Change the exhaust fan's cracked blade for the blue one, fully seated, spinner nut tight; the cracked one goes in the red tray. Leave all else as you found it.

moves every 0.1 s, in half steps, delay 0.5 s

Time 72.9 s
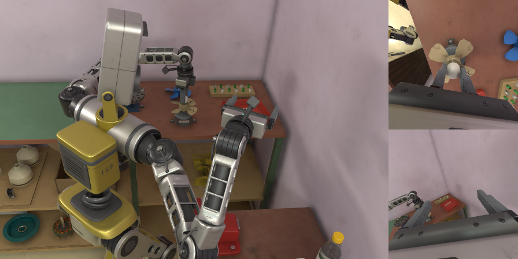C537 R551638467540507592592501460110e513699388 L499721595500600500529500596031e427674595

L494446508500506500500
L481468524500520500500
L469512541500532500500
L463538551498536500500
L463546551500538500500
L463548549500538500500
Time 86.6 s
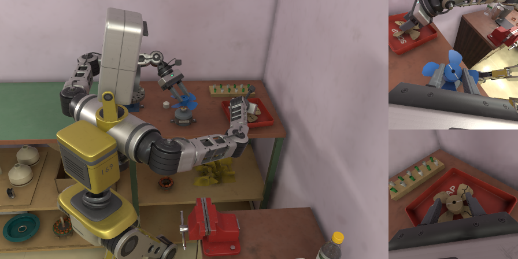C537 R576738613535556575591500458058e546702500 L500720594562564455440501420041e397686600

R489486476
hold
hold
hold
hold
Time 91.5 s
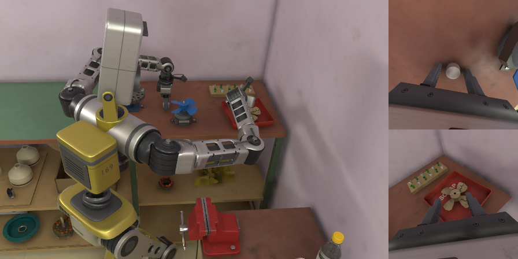C537 R569721597534557575591500458058e556696484 L477749623500600499502499400041e411678600

L500474500500490500500
L502446498500480500500e498470498
L506426492500470500500e500460496
L512422484500464500500e504460494
L521422471500464500500e508456490
L529426459500464500500e518458488
L539434445500462500500
L550442433500462500500
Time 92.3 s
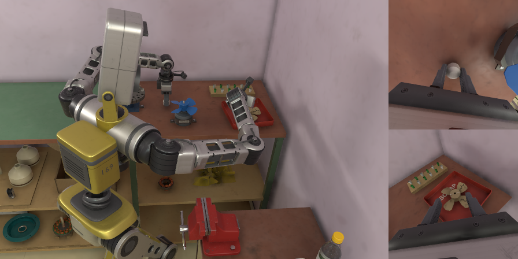C537 R569721597534557575591500458058e556696484 L477743623500600500509500400031e411675599

L556448425500464500500
L558456423500466500500
L550474433500464500500
L539492449500464500500
L523516473498470500500
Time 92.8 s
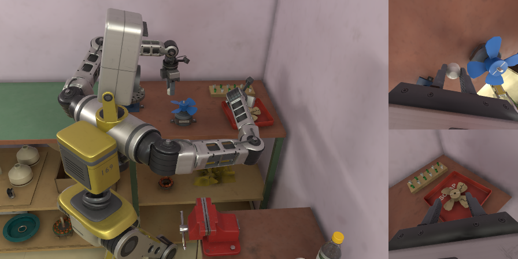C537 R569721597534557575591500458058e556696484 L484723614501600500543500410031e414664597

L508532490500476500500
L500526500500486500500
hold
hold
hold
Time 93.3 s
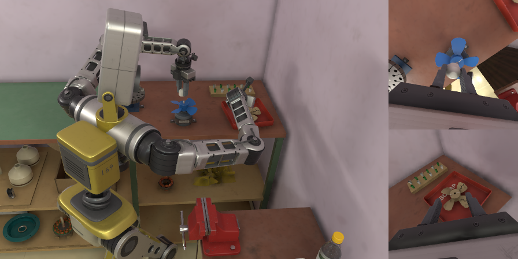C537 R569721597534557575591500458058e556696484 L498714596500600501570500429031e426657591

L500506500
L500512502
L500518502
L500520500
L500514500
hold
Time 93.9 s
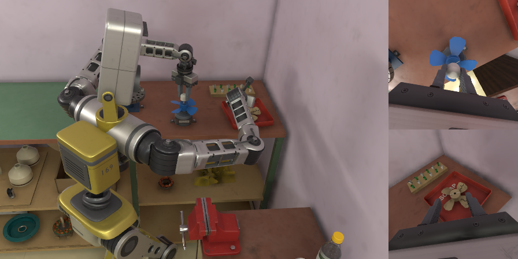C537 R569721597534557575591500458058e556696484 L499718595500600500578500437031e427659592

L498502500500500500500
hold
L500502500500506500500
L500502500500542500500
L500502500500582500500
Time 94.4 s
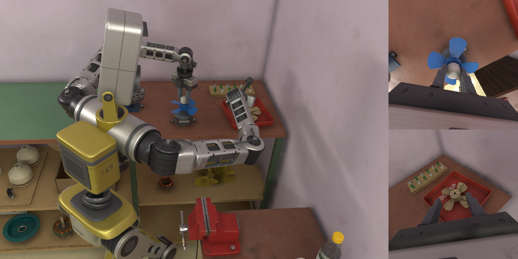C537 R569721597534557575591500458058e556696484 L499722595500600500578500437031e427661592

L498502500500600500500
L498502500500604500500e500508504
L498502500500604500500
L498502500500604500500
L498502500500602500500
L498502500502602500500
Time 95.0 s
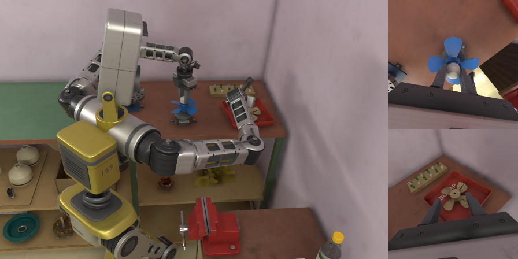C537 R569721597534557575591500458058e556696484 L499722595500600500555500417031e427662593

L498502500502604500500
L500502500500604500500
L500502500500602500500e500504500
L500502502500602500500
L498502502500604500500
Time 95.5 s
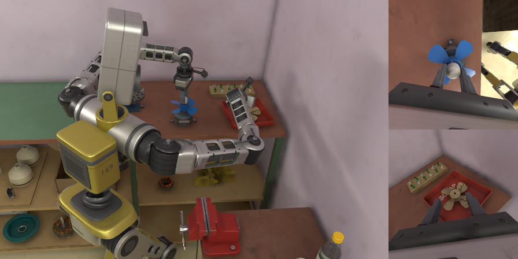C537 R569721597534557575591500458058e556695484 L499722595500600500463500407031e427665594

L498502502500604498500
L500502500500602500500
L500502500500602500500
L500502500500604498500
L500502502500604498500
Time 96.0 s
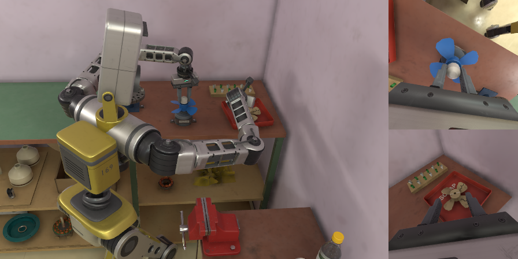C537 R569721597534557575591500458058e556696484 L499722595500600500405500468031e427667594

L500502500500602500500e498500500
L500502500500596500500
L500502500500560500500
L500502500500522500500
hold
